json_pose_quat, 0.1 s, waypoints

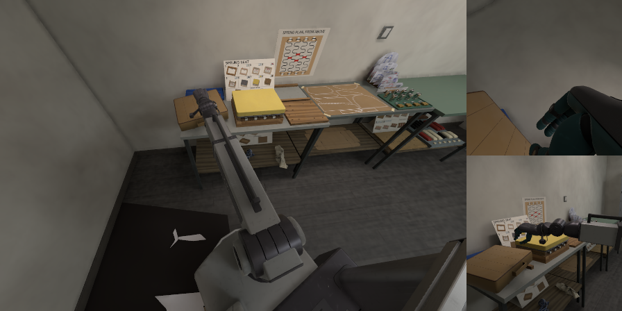R 848 -144 1019, 62 -30 -72, 76 3 65, 20, tips 15 30 122, 21 65 123, 4 65 123, -13 66 120, -28 68 108. Base. Camera 20 130 1514, 55 -34 -76, -52 -85 0
{"arm": {"position": [0.848, -0.144, 1.019], "rotation": [0.346, 0.684, 0.627, 0.138], "gripper": 0.020, "thumb": [0.015, 0.030, 0.122], "index": [0.021, 0.065, 0.123], "middle": [0.004, 0.065, 0.123], "ring": [-0.013, 0.066, 0.120], "little": [-0.028, 0.068, 0.108]}, "base": [0.000, 0.000, 0.000]}

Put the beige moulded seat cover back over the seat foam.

{"arm": {"position": [0.848, -0.146, 1.018], "rotation": [0.345, 0.684, 0.628, 0.139], "thumb": [0.015, 0.029, 0.122], "index": [0.021, 0.066, 0.123]}}
